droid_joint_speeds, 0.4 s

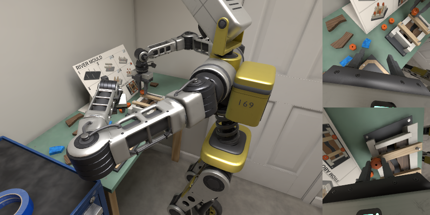R joints 88 33 -98 92 -92 81 151, 473 -136 80, 0 0 -100, -100 4 0, 30. L joints 72 66 -79 126 -105 54 10, 427 156 135, 38 -45 -81, -77 -64 0, 65. Torso joints 451. Base. Camera -71 671 614, 39 -74 -55, -88 -48 2

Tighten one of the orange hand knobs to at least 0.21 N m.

[0.00, 0.00, 0.00, 0.00, 0.00, 0.00, 0.07, 0.61, 0.00, 0.00, 0.00, 0.00, 0.00, 0.00, 0.00, 0.41, 0.000, 0.000, 0.000, 0.000]
